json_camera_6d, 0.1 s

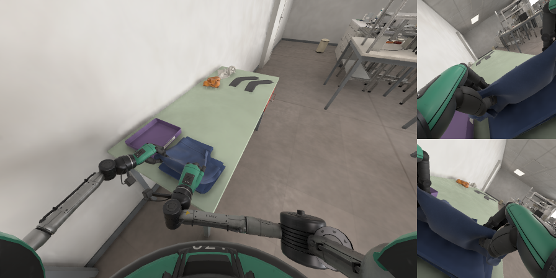R -70 138 598, 6 15 99, 31 -94 12, 3, tips 14 33 124, 22 50 126, 3 52 125, -12 44 120, -27 78 110. L -209 85 657, 45 31 84, -49 87 -6, 1, tips 22 -35 124, 22 -54 127, 2 -49 124, -11 -44 120, -27 -49 109. Base. Head 0 46. Camera 1459, 0 -69 -73
{"right": {"position": [-0.070, 0.138, 0.598], "rotation": [-0.949, -0.299, 0.102, 0.310, -0.943, 0.124], "gripper": 0.003, "thumb": [0.014, 0.033, 0.124], "index": [0.022, 0.050, 0.126], "middle": [0.003, 0.052, 0.125], "ring": [-0.012, 0.044, 0.120], "little": [-0.027, 0.078, 0.110]}, "left": {"position": [-0.209, 0.085, 0.657], "rotation": [0.748, 0.388, -0.538, -0.491, 0.869, -0.056], "gripper": 0.001, "thumb": [0.022, -0.035, 0.124], "index": [0.022, -0.054, 0.127], "middle": [0.002, -0.049, 0.124], "ring": [-0.011, -0.044, 0.120], "little": [-0.027, -0.049, 0.109]}, "base": [0.000, 0.000, 0.000], "head": [-0.001, 0.799]}

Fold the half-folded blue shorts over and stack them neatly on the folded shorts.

{"right": {"position": [-0.073, 0.158, 0.603], "rotation": [-0.952, -0.283, 0.115, 0.295, -0.950, 0.102], "gripper": 0.000, "thumb": [0.021, 0.074, 0.102], "index": [0.018, 0.024, 0.111], "middle": [0.005, 0.041, 0.119], "ring": [-0.012, 0.042, 0.119], "little": [-0.027, 0.078, 0.110]}, "left": {"position": [-0.216, 0.102, 0.662], "rotation": [0.753, 0.392, -0.528, -0.480, 0.877, -0.033], "gripper": 0.000, "thumb": [0.021, -0.076, 0.100], "index": [0.018, -0.024, 0.111], "middle": [0.005, -0.039, 0.119], "ring": [-0.011, -0.043, 0.118], "little": [-0.028, -0.049, 0.109]}, "base": [0.000, 0.000, -0.001], "head": [0.000, 0.799]}
